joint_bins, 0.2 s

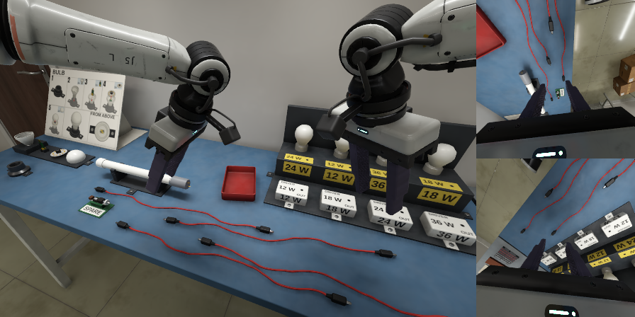R joints 135 14 -126 88 -61 87 -68, 490 -158 188, 11 -34 -93, 83 54 -10, 52. L joints 129 25 -127 93 -72 96 -44, 478 264 161, 1 47 -88, -99 10 4, 52. Torso joints 264. Base. Camera 157 20 453, 82 19 -55, 22 -97 0

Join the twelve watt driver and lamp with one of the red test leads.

119 129 126 126 118 131 156 84 125 125 126 125 127 127 136 86 128 128 128 128
